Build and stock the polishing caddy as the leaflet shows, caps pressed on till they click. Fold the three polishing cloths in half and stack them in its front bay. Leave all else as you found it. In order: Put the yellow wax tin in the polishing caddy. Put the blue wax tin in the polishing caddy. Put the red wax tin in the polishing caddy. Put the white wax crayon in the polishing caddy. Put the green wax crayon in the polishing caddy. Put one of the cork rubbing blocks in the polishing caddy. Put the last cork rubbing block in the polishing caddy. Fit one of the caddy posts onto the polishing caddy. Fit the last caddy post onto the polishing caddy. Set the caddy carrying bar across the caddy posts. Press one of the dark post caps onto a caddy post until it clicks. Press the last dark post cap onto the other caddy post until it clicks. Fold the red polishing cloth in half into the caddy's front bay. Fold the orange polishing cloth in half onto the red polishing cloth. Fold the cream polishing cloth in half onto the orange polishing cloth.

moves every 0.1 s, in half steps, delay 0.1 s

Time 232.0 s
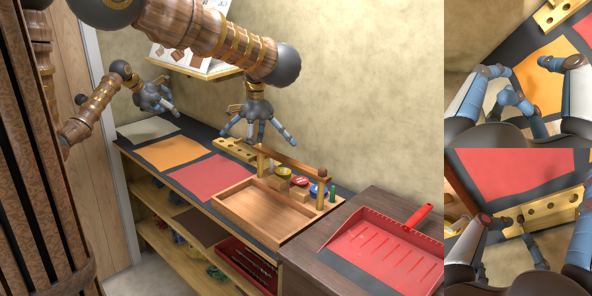C527 R525661572501600499543500590035t500473679i646500658m500527679r354500657e530559472 L432640617544577547574499432077t500567679i532500679m500470679r526500614e364619492

R503532506
R504526504
R504520501
R503512500
R501508499
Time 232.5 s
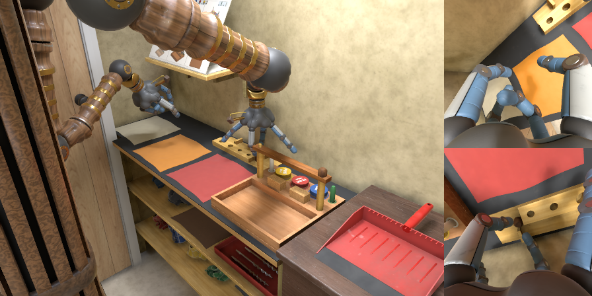C527 R526669574501600500543500590035t500473679i646500658m500527679r354500657e524562475 L432640617544577547574499432077t500567679i532500679m500470679r526500614e364619492

R501504499
hold
R500498497
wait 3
R500498494
R501498493
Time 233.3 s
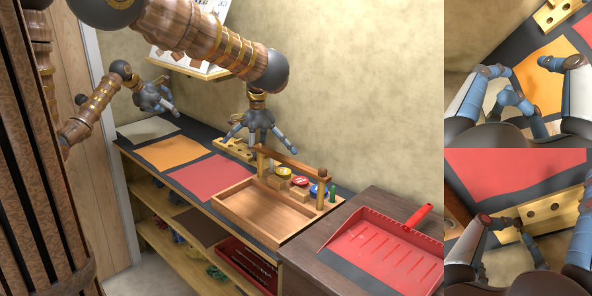C527 R526670574501600500543500590035t500473679i646500658m500527679r354500657e523563476 L432640617544577547574499432077t500567679i532500679m500470679r526500614e364619492

hold
hold
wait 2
R501504499501502501500
R500508500
R500508500500502500500
